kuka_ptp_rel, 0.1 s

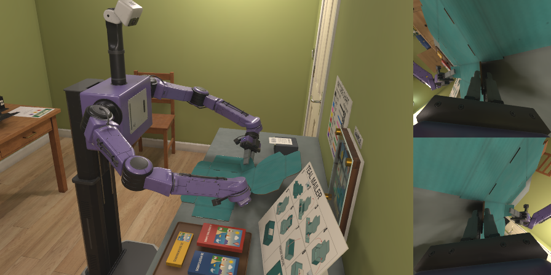R joints 65 41 103 64 -31 -78 -15, 599 -153 39, -1 77 -63, -67 46 58, 13. L joints 71 39 92 62 -23 -74 -19, 602 137 39, -2 -79 -62, 67 45 -59, 13. Torso joints 773. Base. Camera 694 -1317 795, -18 90 -40, 98 21 2

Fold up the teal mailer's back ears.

R: PTP_REL {A1 -0.02, A2 0.28, A3 0.17, A4 1.00, A5 -1.97, A6 0.02, A7 -5.63}
R: GRIP(9.3)
L: PTP_REL {A1 0.16, A2 0.27, A3 0.11, A4 1.03, A5 -2.15, A6 0.07, A7 -5.45}
L: GRIP(9.0)
